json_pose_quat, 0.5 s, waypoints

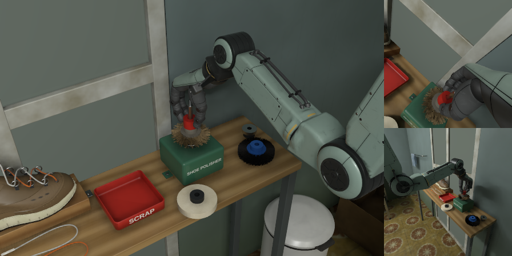R 640 13 159, 0 0 -100, 99 10 0, 29, tips 20 32 149, 31 80 150, 8 79 150, -13 48 79. Camera -111 525 827, 65 -45 -61, -58 -82 -2
{"arm": {"position": [0.640, 0.013, 0.159], "rotation": [0.001, -0.669, -0.743, 0.000], "gripper": 0.029, "thumb": [0.020, 0.032, 0.149], "index": [0.031, 0.080, 0.150], "middle": [0.008, 0.079, 0.150], "ring": [-0.013, 0.048, 0.079]}}

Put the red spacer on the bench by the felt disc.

{"arm": {"position": [0.640, 0.013, 0.199], "rotation": [-0.001, -0.666, -0.746, -0.001], "gripper": 0.014, "thumb": [0.020, 0.045, 0.146], "index": [0.030, 0.076, 0.149], "middle": [0.008, 0.072, 0.148], "ring": [-0.013, 0.048, 0.072]}}
